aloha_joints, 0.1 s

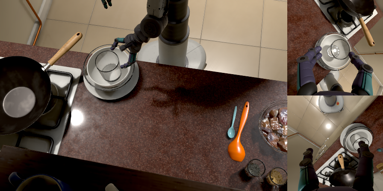R joints 141 -10 47 76 -23 -71 -38, 323 41 263, 0 0 -100, 0 100 0, 83, tips 0 -50 96, 8 49 97, -8 49 97. L joints 149 2 -19 124 109 -33 -20, 377 221 193, 62 -24 -75, 0 -95 30, 52, tips 0 32 96, 8 -31 97, -8 -31 97. Torso joints 414. Camera 531 677 1034, -16 -34 -93, -83 56 -6
[2.597, 0.030, -0.331, 2.167, 1.897, -0.571, -0.345, 0.62, 0.000, 0.032, 0.096, 0.008, -0.031, 0.097, -0.008, -0.031, 0.097, 2.458, -0.179, 0.820, 1.324, -0.400, -1.235, -0.668, 1.00, 0.000, -0.050, 0.096, 0.008, 0.049, 0.097, -0.008, 0.049, 0.097, 0.414]

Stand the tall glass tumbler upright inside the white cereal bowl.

[2.702, 0.044, -0.365, 2.228, 1.790, -0.558, -0.286, 0.74, 0.000, 0.036, 0.096, 0.008, -0.035, 0.097, -0.008, -0.037, 0.097, 2.457, -0.179, 0.819, 1.323, -0.400, -1.235, -0.669, 1.00, 0.000, -0.050, 0.096, 0.008, 0.049, 0.097, -0.008, 0.049, 0.097, 0.414]
